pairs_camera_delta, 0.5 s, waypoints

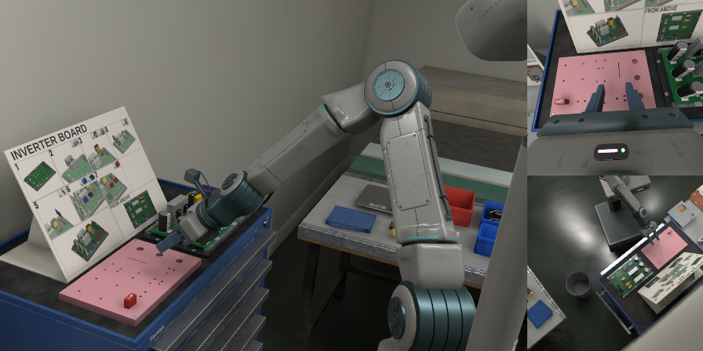R -202 141 1310, -72 48 50, 38 -32 87, 38. Camera 723, 9 -92 -38

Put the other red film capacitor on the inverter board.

position x=-51 y=+53 z=-109 rotation rx=-0.4 ry=-0.4 rz=-0.4
